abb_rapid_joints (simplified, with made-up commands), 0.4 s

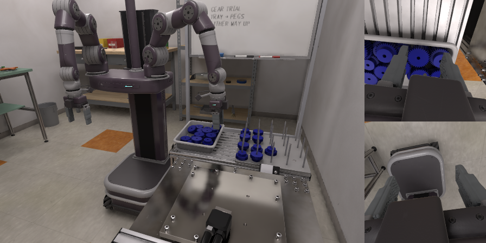R joints -17 17 42 110 0 11 17, 333 -106 131, 0 0 -100, 0 -100 0, 94. L joints 74 26 39 98 -2 13 13, 159 537 117, 1 8 -100, 100 -10 0, 54. Torso joints 581. Base. Camera 1087 691 524, -87 -31 -39, -33 94 -2
T_ROB_R: MoveAbsJ [-16.8,17.1,41.9,110.4,-0.1,10.8,16.9], v10, fine, tool0;
T_ROB_R: g_MoveTo 94.0;
T_ROB_L: MoveAbsJ [73.9,26.3,38.5,97.7,-2.4,13.1,12.8], v10, fine, tool0;
T_ROB_L: g_MoveTo 54.3;
Set_torso [580.9];
Set_base [0.0,0.0,0.0];

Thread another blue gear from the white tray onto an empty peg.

T_ROB_R: MoveAbsJ [-16.8,17.0,41.9,110.4,0.1,10.7,16.7], v10, fine, tool0;
T_ROB_L: MoveAbsJ [67.9,16.9,48.6,109.9,-6.3,2.5,22.7], v300, fine, tool0;
T_ROB_L: g_MoveTo 59.3;
Set_base [0.1,0.0,0.0];
